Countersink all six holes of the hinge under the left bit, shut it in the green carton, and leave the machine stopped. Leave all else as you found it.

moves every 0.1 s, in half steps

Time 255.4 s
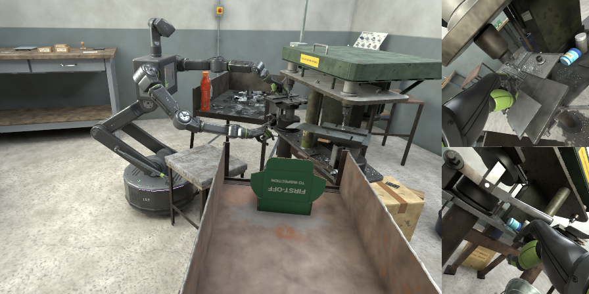C524 R575660633574567499567426498017t515524624i515569626m506544574r490540566l479539560e451626616 L590612685515599500401515501000t533422595i528390622m506460564r490462559l478463555e495572732

hold
hold
Li501502500
hold
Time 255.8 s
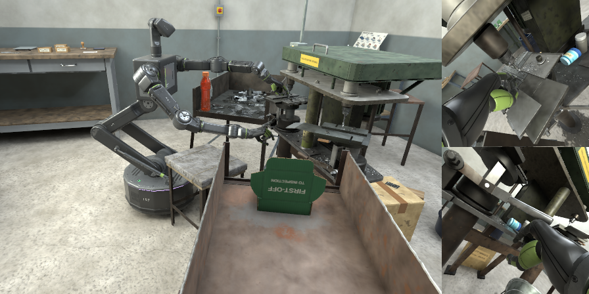C524 R575660633574567499567426498017t515524624i515569626m506544574r490540566l479539560e451626616 L590613685515599500401515501000t533422595i529390621m506460564r490462559l478463555e495572732

hold
hold
Li500503501
hold
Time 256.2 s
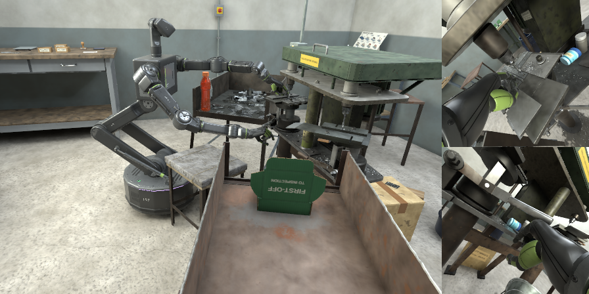C524 R575660633574567500567426498017t515524624i515569626m506544574r490540566l479539560e451626616 L590613685515599500401515501000t533422595i529390621m506460564r490462559l478463555e495572732

hold
Li500504502
hold
hold
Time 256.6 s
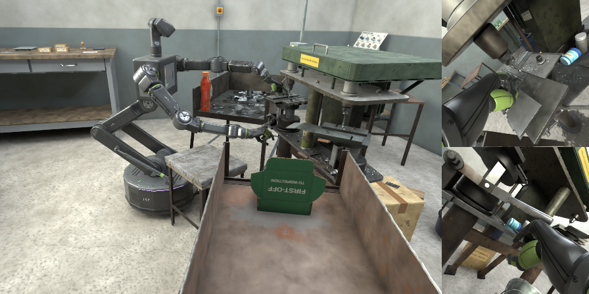C524 R575660633574567500567426498017t515524624i515569626m506544574r490540566l479539560e451626616 L590613685515599500401515501000t533422595i529390621m506460564r490462559l478463555e495572732

Li500503501
hold
hold
hold
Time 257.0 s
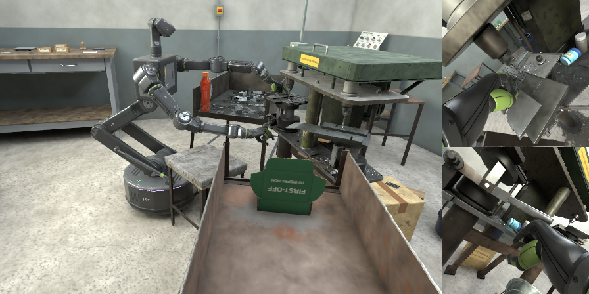C524 R575660633574567499567426498017t515524624i515569626m506544574r490540566l479539560e451626616 L590613685515599500401515501000t533422595i529390621m506460564r490462559l478463555e495572732

hold
hold
hold
hold
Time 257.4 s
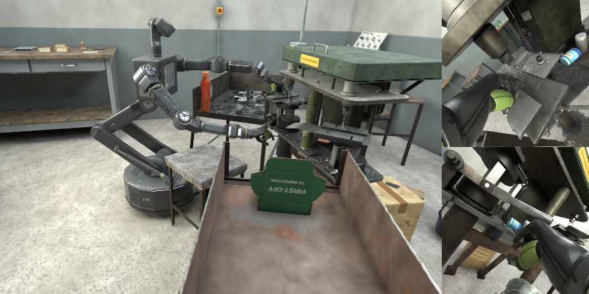C524 R575660633574567499567426498017t515524624i515569626m506544574r490540566l479539560e451626616 L590613685515599500401515501000t533422595i529390621m506460564r490462559l478463555e495572732

hold
hold
hold
Li501503502
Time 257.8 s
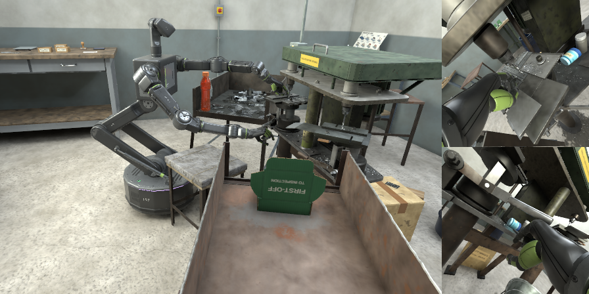C524 R575660633574567499567426498017t515524624i515569626m506544574r490540566l479539560e451626616 L590613685515599500401515501000t533422595i529390621m506460564r490462559l478463555e495572732

hold
hold
hold
hold
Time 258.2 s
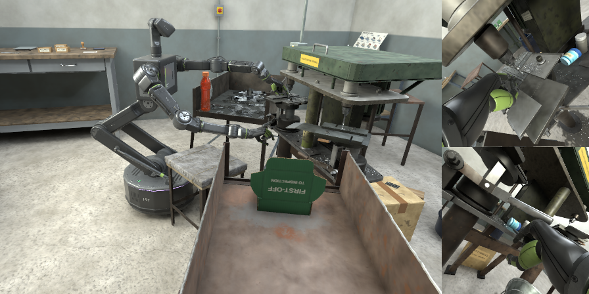C524 R575660633574567499567426498017t515524624i515569626m506544574r490540566l479539560e451626616 L590612685515599500401515501000t533422595i529390622m506460564r490462559l478463555e495572732

Li500504501
hold
Li500503501
Li500501500
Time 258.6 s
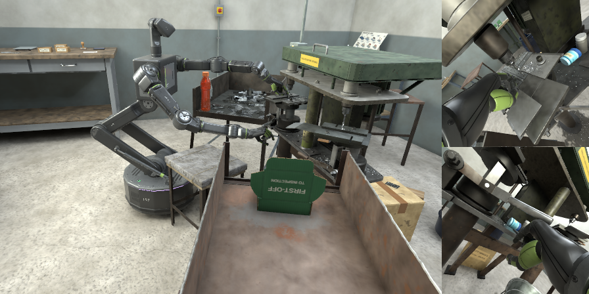C524 R575660633574567500567426498017t515524624i515569626m506544574r490540566l479539560e451626616 L590612685515599500401515501000t533422595i529391622m506460564r490462559l478463555e495572732

hold
hold
hold
L478502496
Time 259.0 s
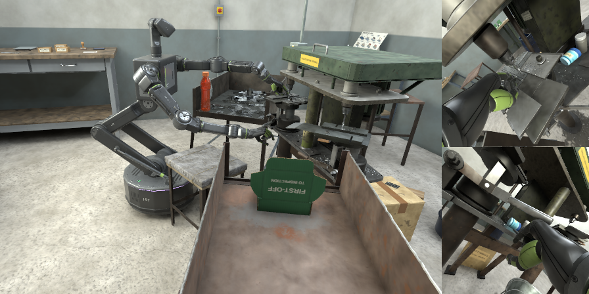C524 R575660633574567500567426498017t515524624i515569626m506544574r490540566l479539560e451626616 L589613685515599500401515501000t533422595i529390621m506460564r490462559l478463555e495572732

L466502488e504494523
L462502487e504494523
L464500488i501505502
L473500491i501506502
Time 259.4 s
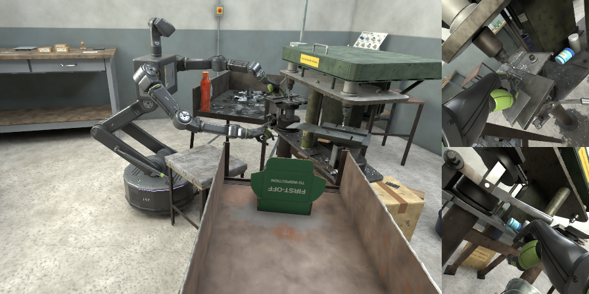C524 R575660633574567499567426498017t515524624i515569626m506544574r490540566l479539560e451626617 L583613682515599500401515501000t533422595i528387620m506460564r490462559l478463555e497570738

hold
L492500501i501507502
L493500503
hold
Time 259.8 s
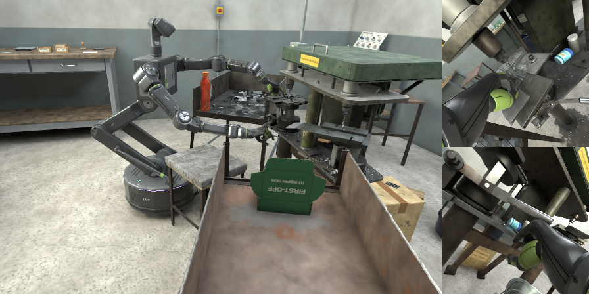C524 R575660633574567499567426498017t515524624i515569626m506544574r490540566l479539560e451626617 L583613682515599500401515501000t533422595i529389621m506460564r490462559l478463555e497570739

Li500506502
Li500506503
Li500507503
hold
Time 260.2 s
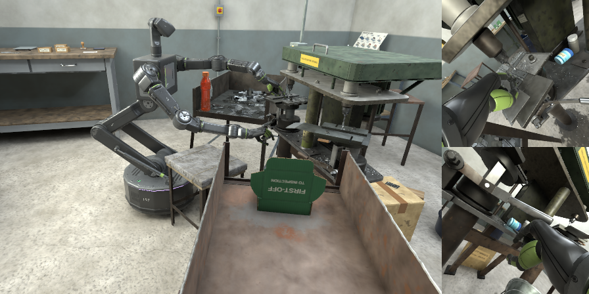C524 R575660633574567499567426498017t515524624i515569626m506544574r490540566l479539560e451626617 L583612682515599500401515501000t533422595i529390621m506460564r490462559l478463555e497570739

hold
L494502501
hold
Li499506502
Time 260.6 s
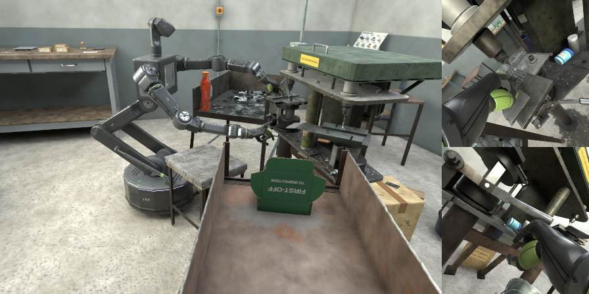C524 R575660633574567499567426498017t515524624i515569626m506544574r490540566l479539560e451626617 L583612682515599500401515501000t533422595i529390622m506460564r490462559l478463555e497570738

hold
hold
hold
hold
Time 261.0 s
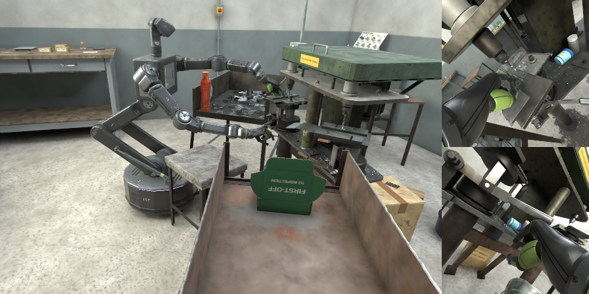C524 R575660633574567499567426498017t515524624i515569626m506544574r490540566l479539560e451626617 L583612681515599500401515501000t533422595i529390622m506460564r490462559l478463555e497570738

hold
hold
hold
Li500505501
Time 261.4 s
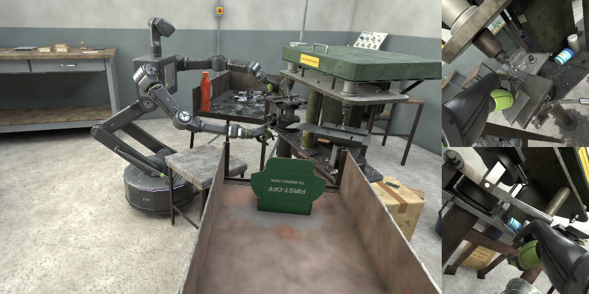C524 R575660633574567499567426498017t515524624i515569626m506544574r490540566l479539560e451626617 L583612681515599500401515501000t533422595i529390622m506460564r490462559l478463555e497570738

hold
hold
hold
Li500506502
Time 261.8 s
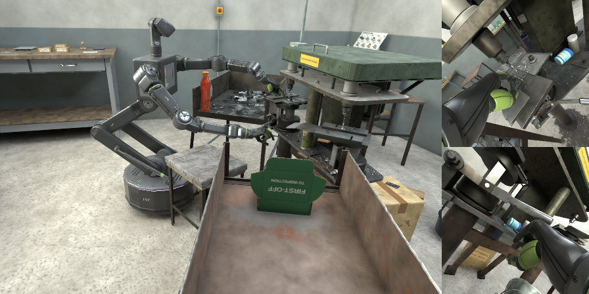C524 R575660633574567499567426498017t515524624i515569626m506544574r490540566l479539560e451626617 L583612681515599500401515501000t533422595i529390621m506460564r490462559l478463555e497570738

hold
hold
hold
Li500507503
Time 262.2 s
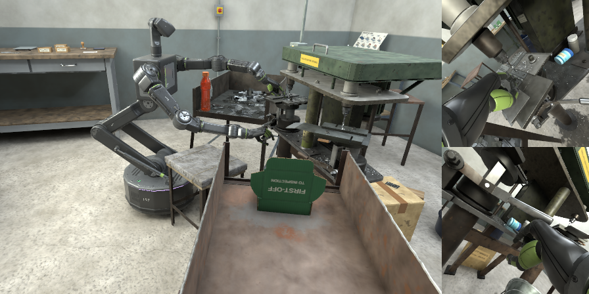C524 R575660633574567499567426498017t515524624i515569626m506544574r490540566l479539560e451626617 L583612681515599500401515501000t533422595i529390621m506460564r490462559l478463555e497570738

hold
Li500506503
hold
Li500506502
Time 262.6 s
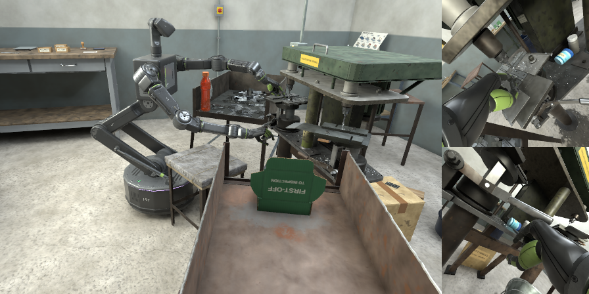C524 R575660633574567499567426498017t515524624i515569626m506544574r490540566l479539560e451626617 L583612681515599500401515501000t533422595i529390622m506460564r490462559l478463555e497570738

Li501505501
Li500506501
Li500505501
hold
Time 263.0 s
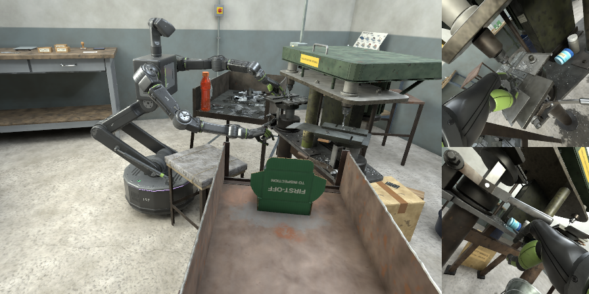C524 R575660633574567499567426498017t515524624i515569626m506544574r490540566l479539560e451626617 L583612681515599500401515501000t533422595i529391621m506460564r490462559l478463555e497570738

L491502503i500505502
hold
R502472502
R502468502 L493498503
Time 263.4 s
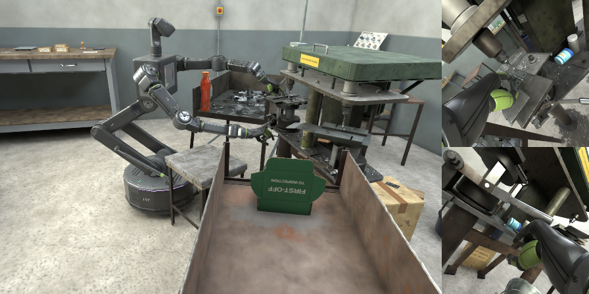C524 R575660633574567499567426498017t515524624i515569626m506544574r490540566l479539560e451626616 L583612681515599500401515501000t533422595i529390621m506460564r490462559l478463555e497570738

R502462502 L493496503
R502460502 L491496503
R502460502 L491496503
R502460502 L491496503
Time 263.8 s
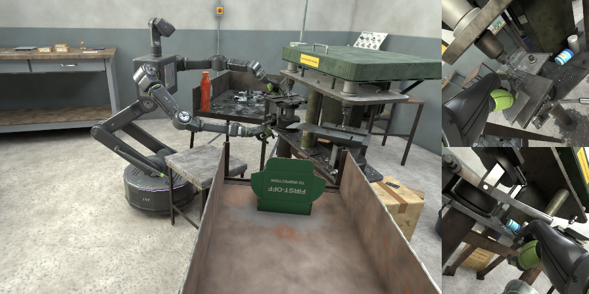C524 R575657633574567499567426498017t515524624i515569626m506544574r490540566l479539560e450625615 L583611682515599500401515501000t533422595i529390621m506460564r490462559l478463555e497569738

R502458502 L491496503
R502458500e511474482 L493496503
R502458500 L493496503
R502458500 L491496503
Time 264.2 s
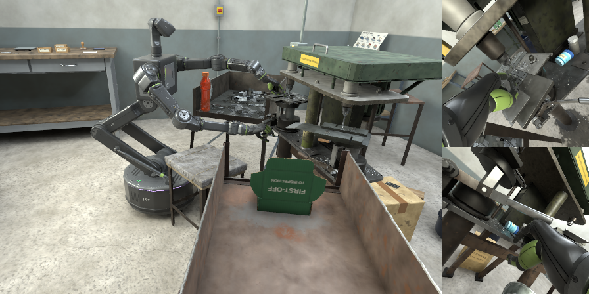C524 R575654633575566499566425498017t515524624i515569626m506544574r490540566l479539560e451624613 L583610682515599500401515501000t533422595i529390621m506460564r490462559l478463555e497569738

R502460500
R502462500
R502462500i500500499 L493500503i499505502
hold
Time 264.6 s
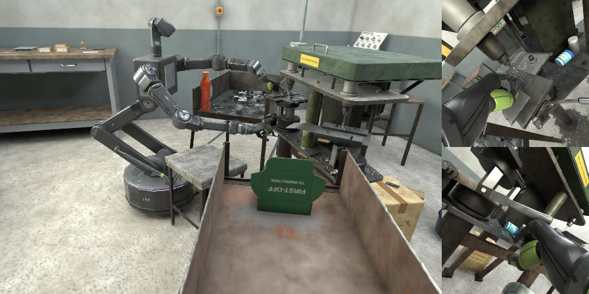C524 R575654633575567499567425499017t515524624i515569625m506544574r490540566l479539560e451623612 L583610682515599500401515501000t533422595i529390621m506460564r490462559l478463555e497569738

Ri500500499
hold
hold
hold
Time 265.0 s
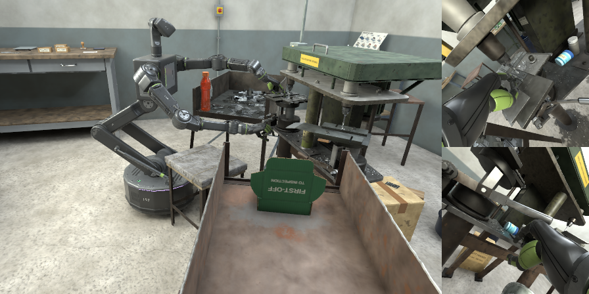C524 R575654633575566499566425499017t515524624i515569625m506544574r490540566l479539560e451623612 L583610681515599500401515501000t533422595i529390622m506460564r490462559l478463555e497569738

hold
Ri500500501
hold
hold
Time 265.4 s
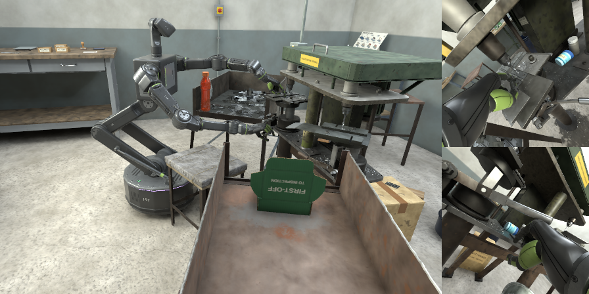C524 R575654633575566499566425499017t515524624i515569626m506544574r490540566l479539560e451623612 L583610681515599500401515501000t533422595i529390622m506460564r490462559l478463555e497569738

R502468500 L491502503
R502476500 L491504503
R502486500 L491508503
R500498500 L493510503i500505502
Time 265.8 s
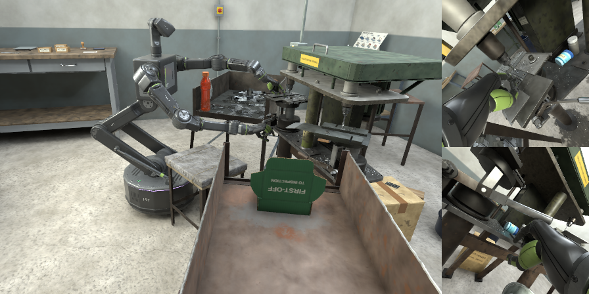C524 R575655633575566499566425498017t515524624i515569626m506544574r490540566l479539560e451624613 L583610681515599500401515501000t533422595i529389621m506460564r490462559l478463555e497569738

R500506500 L493512503
R500506500 L493512503i500506502
R500500502 L493510503i500505501
R500492502
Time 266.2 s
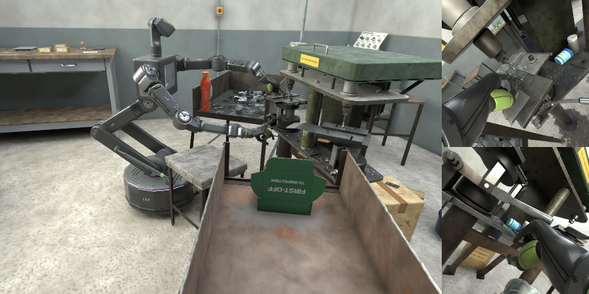C524 R575660632574567499567426498017t515524624i515569626m506544574r490540566l479539560e451626616 L583612682515599500401515501000t533422595i529390621m506460564r490462559l478463555e497570739

L493504503i500506502
hold
hold
hold
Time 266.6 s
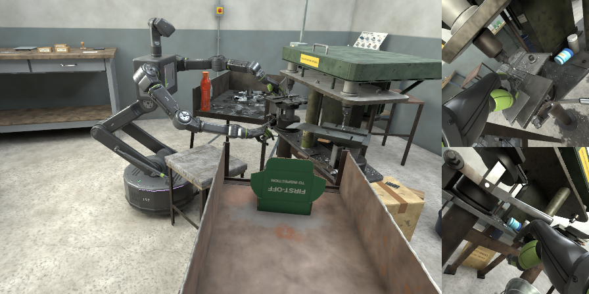C524 R575660632574567499567426498017t515524624i515569626m506544574r490540566l479539560e451626616 L583612682515599500401515501000t533422595i529390621m506460564r490462559l478463555e497570739

hold
hold
hold
hold
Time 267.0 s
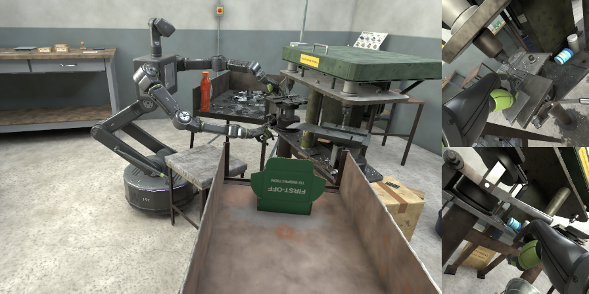C524 R575660633574567499567426498017t515524624i515569626m506544574r490540566l479539560e451626616 L583612682515599500401515501000t533422595i529390621m506460564r490462559l478463555e497570739

hold
hold
hold
hold
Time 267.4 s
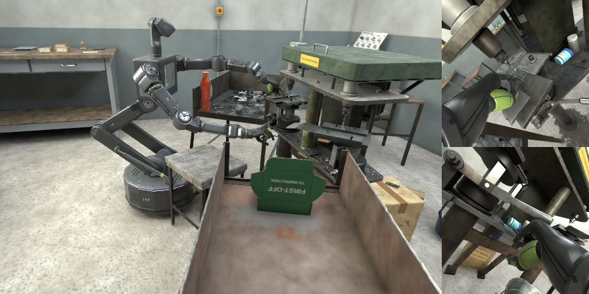C524 R575660633574567499567426498017t515524624i515569626m506544574r490540566l479539560e451626616 L583612682515599500401515501000t533422595i529390621m506460564r490462559l478463555e497570739

hold
hold
hold
hold
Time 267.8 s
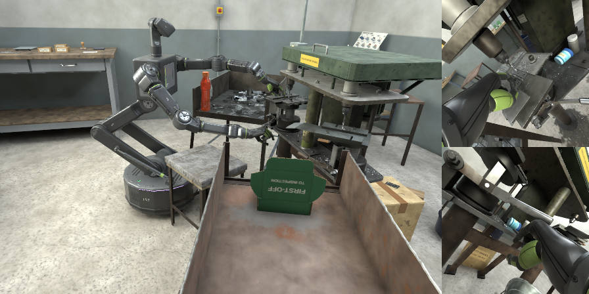C524 R575660633574567499567426498017t515524624i515569626m506544574r490540566l479539560e451626616 L583612682515599500401515501000t533422595i529390621m506460564r490462559l478463555e497570739

hold
hold
hold
hold
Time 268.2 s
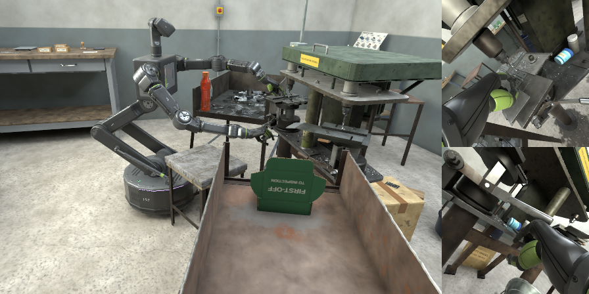C524 R575660633574567499567426498017t515524624i515569626m506544574r490540566l479539560e451626616 L583612682515599500401515501000t533422595i529390621m506460564r490462559l478463555e497570739

hold
hold
hold
hold
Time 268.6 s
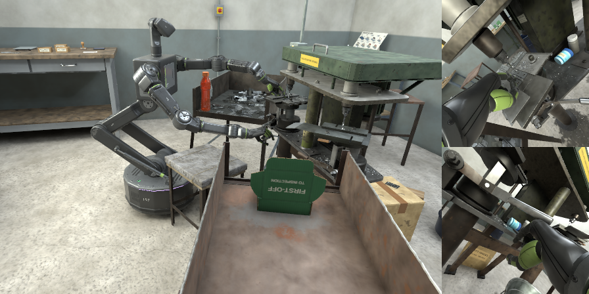C524 R575660633574567499567426498017t515524624i515569626m506544574r490540566l479539560e451626616 L583612682515599500401515501000t533422595i529390621m506460564r490462559l478463555e497570739

hold
hold
Li499505502
hold
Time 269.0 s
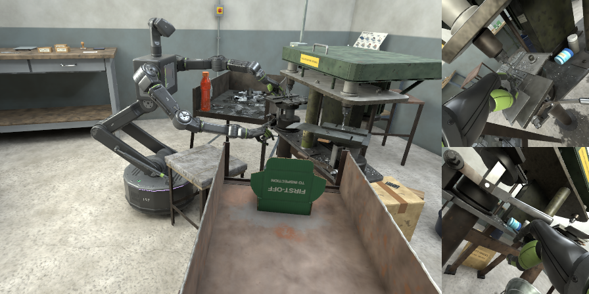C524 R575660633574567499567426498017t515524624i515569626m506544574r490540566l479539560e451626616 L583612682515599500401515501000t533422595i529390621m506460564r490462559l478463555e497570739

hold
hold
hold
hold
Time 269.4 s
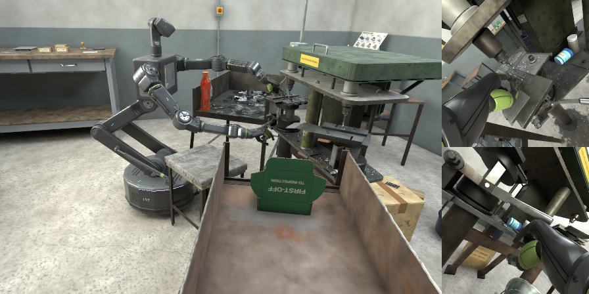C524 R575660633574567499567426498017t515524624i515569626m506544574r490540566l479539560e451626616 L583612681515599500401515501000t533422595i528390621m506460564r490462559l478463555e497570739

hold
hold
hold
hold
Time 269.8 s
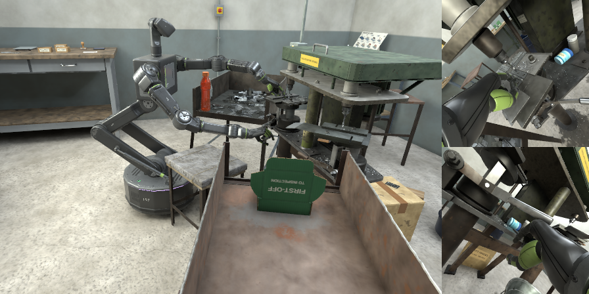C524 R575660633574567499567426498017t515524624i515569626m506544574r490540566l479539560e451626616 L583612681515599500401515501000t533422595i528390621m506460564r490462559l478463555e497570739

Li500506501
hold
L492502501
L479502494i500506502
